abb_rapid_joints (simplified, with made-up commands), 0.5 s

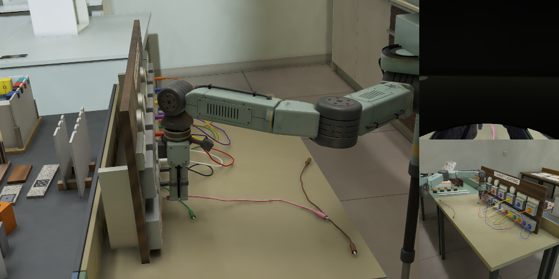R joints -49 96 86 80 -93 -91 -32, 830 95 65, 7 0 -100, 2 -100 0, 11. Torso joints 619. Base. Camera 813 1271 723, -5 -91 -41, -99 9 -7
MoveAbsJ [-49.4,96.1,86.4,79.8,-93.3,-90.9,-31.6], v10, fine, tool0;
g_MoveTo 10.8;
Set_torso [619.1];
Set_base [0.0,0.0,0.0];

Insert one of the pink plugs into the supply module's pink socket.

MoveAbsJ [-49.1,95.8,86.4,79.5,-91.7,-89.2,-31.8], v20, fine, tool0;
g_MoveTo 0.0;
Set_base [0.1,-0.3,0.0];
